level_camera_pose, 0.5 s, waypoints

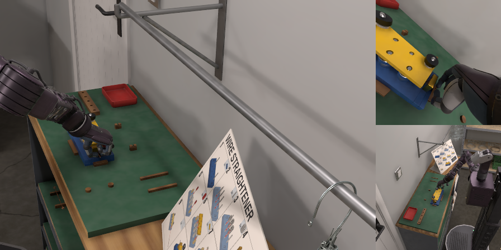R -217 797 1279, -2 100 3, 91 0 41, 0, tips 15 29 90, 16 47 92, 5 36 57, -8 35 51, -18 34 46. Base. Camera 841, 1 47 88, 100 -3 0
R446699570498600503591500541000t500500500i500500500m500500500r500500500l500500500 B500500500

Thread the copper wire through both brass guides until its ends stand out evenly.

R447687566499600503591500541013t500492500i499511500m500500504r500500503l500500502
